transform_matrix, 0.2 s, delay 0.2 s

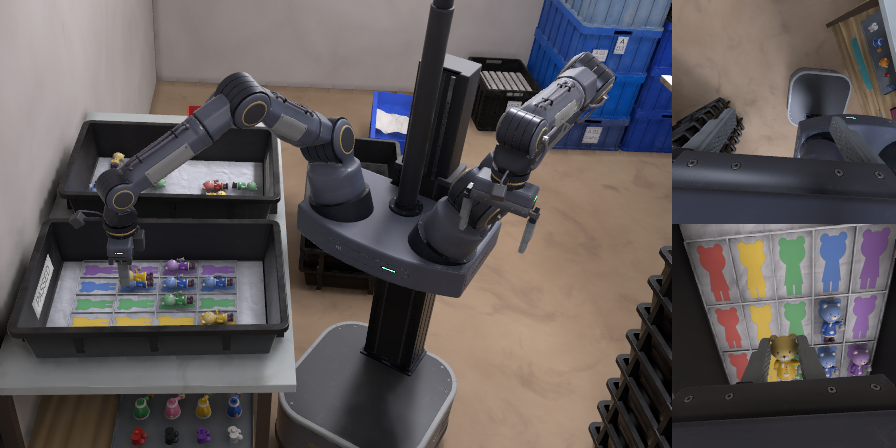R 577 -389 114, -1 0 -100, -80 -60 1, 30. L 301 301 375, 0 0 -100, 0 -100 0, 110. Base. Camera 1458 531 1184, -73 -35 -59, -50 86 9
right matrix: 0.602 -0.798 -0.011 0.577 -0.798 -0.602 0.001 -0.389 -0.007 0.009 -1.000 0.114; gripper: 0.030
left matrix: 1.000 0.000 -0.001 0.301 0.000 -1.000 0.000 0.301 -0.001 0.000 -1.000 0.375; gripper: 0.110
base: 0.000 0.000 0.000

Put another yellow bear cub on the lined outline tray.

right matrix: 0.602 -0.799 -0.003 0.615 -0.799 -0.602 0.003 -0.369 -0.004 0.001 -1.000 0.061; gripper: 0.022
